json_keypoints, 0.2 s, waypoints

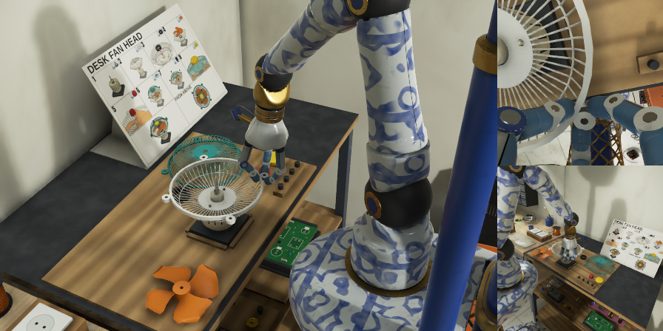R 380 -114 129, 8 10 -99, -71 -69 -12, 14, tips 0 -13 146, 14 8 146, -13 9 146. Base. Camera -107 801 960, 39 -69 -61, -88 -47 -4
{"arm": {"points": [370.7, -126.5, 248.4, 392.0, -102.6, 131.5, 367.8, -126.4, 127.2], "thumb": [0.0, -13.4, 145.8], "index": [13.8, 7.9, 145.9], "middle": [-13.3, 8.8, 145.7]}, "base": [0.0, 0.0, 0.000]}

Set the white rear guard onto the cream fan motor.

{"arm": {"points": [370.7, -126.5, 247.3, 394.4, -100.3, 130.8, 365.5, -128.6, 125.7], "thumb": [0.0, -17.3, 145.3], "index": [16.5, 9.7, 145.5], "middle": [-17.1, 10.6, 145.3]}, "base": [0.3, -0.1, 0.000]}
